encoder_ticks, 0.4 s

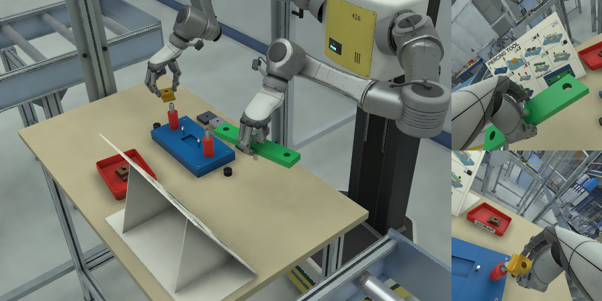R joints 85 67 -86 121 54 -73 91, 667 -225 161, 0 -1 -100, 98 -18 0, 35, tips 14 24 134, 26 75 136, 6 75 136, -11 47 60. L joints 72 65 -63 128 56 -97 96, 622 226 197, 0 1 -100, -94 -35 0, 41, tips 14 -21 134, 27 -78 135, 7 -79 135, -11 -47 60. Torso joints 741. Base. Camera 1211 1151 986, -38 -71 -59, -86 51 -5
3016,2815,1068,3423,2666,1220,3084,35,14,24,134,26,75,136,6,75,136,-11,47,60,2871,2785,1336,3509,2682,948,3139,41,14,-21,134,27,-78,135,7,-79,135,-11,-47,60,741,0,0,2048

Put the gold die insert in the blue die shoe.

3038,2711,1065,3419,2656,1243,3053,20,15,41,130,25,66,133,7,66,132,-11,46,60,2872,2786,1338,3510,2685,947,3139,27,20,-65,118,23,-56,128,5,-57,127,-11,-46,60,742,0,0,2048
